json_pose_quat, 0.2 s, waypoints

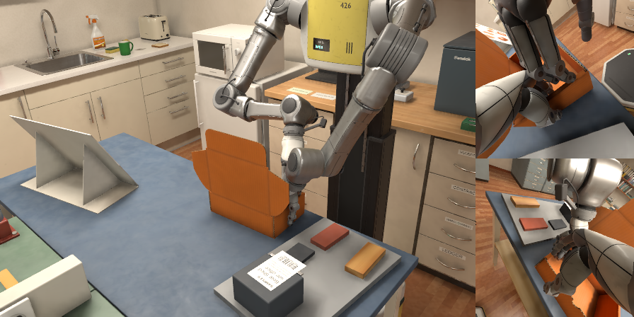R 437 81 932, -3 0 -100, 87 49 -2, 63, tips 12 10 134, 25 88 135, 7 91 135, -12 91 131. L 532 111 863, 0 17 -99, -2 99 17, 8, tips 17 -39 133, 25 -63 135, 6 -62 133, -12 -63 130. Base. Camera 1350 741 1592, -63 -63 -45, -68 73 -6
{"right": {"position": [0.437, 0.081, 0.932], "rotation": [0.012, -0.506, -0.862, 0.005], "gripper": 0.063, "thumb": [0.012, 0.010, 0.134], "index": [0.025, 0.088, 0.135], "middle": [0.007, 0.091, 0.135], "ring": [-0.012, 0.091, 0.131]}, "left": {"position": [0.532, 0.111, 0.863], "rotation": [0.001, 0.010, -0.996, -0.085], "gripper": 0.008, "thumb": [0.017, -0.039, 0.133], "index": [0.025, -0.063, 0.135], "middle": [0.006, -0.062, 0.133], "ring": [-0.012, -0.063, 0.130]}, "base": [0.000, 0.000, 0.000]}

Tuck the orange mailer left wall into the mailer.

{"right": {"position": [0.435, 0.078, 0.917], "rotation": [0.018, -0.507, -0.861, 0.030], "gripper": 0.065, "thumb": [0.012, 0.011, 0.134], "index": [0.026, 0.092, 0.136], "ring": [-0.011, 0.091, 0.131]}, "left": {"position": [0.532, 0.110, 0.866], "rotation": [0.000, 0.010, -0.996, -0.087], "thumb": [0.017, -0.038, 0.133], "index": [0.025, -0.063, 0.134], "middle": [0.006, -0.063, 0.133], "ring": [-0.012, -0.064, 0.130]}}
